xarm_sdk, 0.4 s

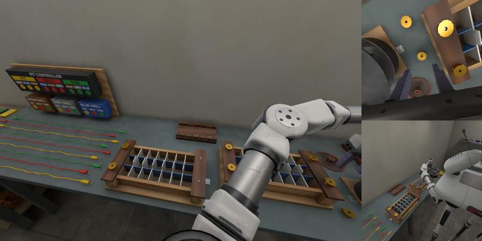R 633 -516 984, 0 1 -100, 20 98 0, 44. Base. Camera 254 16 1410, 77 15 -63, 19 -98 0
arm.set_servo_cartesian([633.2, -515.6, 984.3, 179.7, -0.1, 168.3])
arm.set_gripper_position(341)
base.move(0.0, 0.0, 0.0)

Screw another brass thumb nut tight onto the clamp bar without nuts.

arm.set_servo_cartesian([632.9, -515.9, 963.9, 179.8, 0.0, 168.1])
base.move(0.1, -0.2, 0.0)
